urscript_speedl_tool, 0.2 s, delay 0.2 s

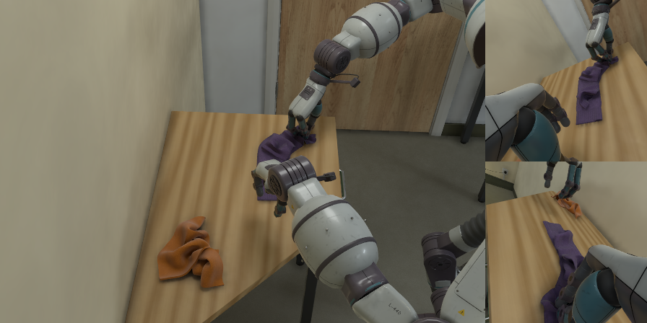R 183 1210 1331, -2 100 -2, -76 -3 -65, 0, tips 21 41 152, 31 54 152, 6 56 152. L 74 1129 991, -3 100 5, 39 6 -92, 55, tips 22 -20 153, 30 -96 155, 6 -96 154. Base. Camera 2010, 0 71 71, 100 0 0

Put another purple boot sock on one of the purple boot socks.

speedl(in_tool([0.012, 0.091, -0.100, 0.30, -0.04, 0.00]), a=5) # right
rq_move(255) # right
set_thumb([0.000, 0.000, 0.000]) # right
set_index([0.000, 0.000, 0.000]) # right
set_middle([0.000, 0.000, 0.000]) # right
speedl(in_tool([0.000, 0.000, 0.000, 0.00, 0.00, 0.00]), a=5) # left
rq_move(135) # left
set_thumb([0.000, 0.000, 0.000]) # left
set_index([0.000, 0.000, 0.000]) # left
set_middle([0.000, 0.000, 0.000]) # left
set_base([0.000, 0.000, 0.00])
